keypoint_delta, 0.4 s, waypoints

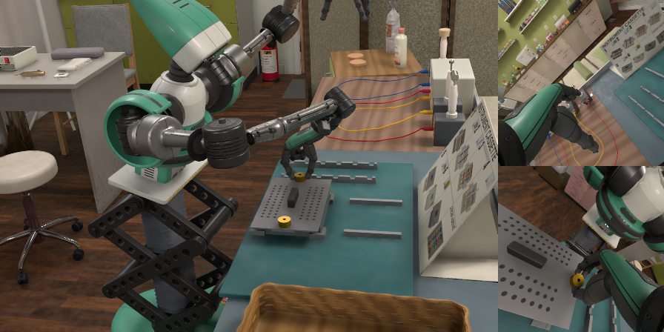R 78 692 1389, 0 100 0, -95 0 31, 23, tips 15 27 124, 24 65 126, 6 65 125, -10 40 65, -22 39 59. L 238 356 1682, 0 100 0, -93 0 38, 96, tips 15 12 123, 21 -106 124, 4 -106 125, -13 -107 122, -28 -104 102. Base. Camera 765, -3 43 90, 100 8 0

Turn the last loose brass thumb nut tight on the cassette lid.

R501500499470501487530501510t501521494i498488496m500492497r500500496l501501496 L500500499 B500500500
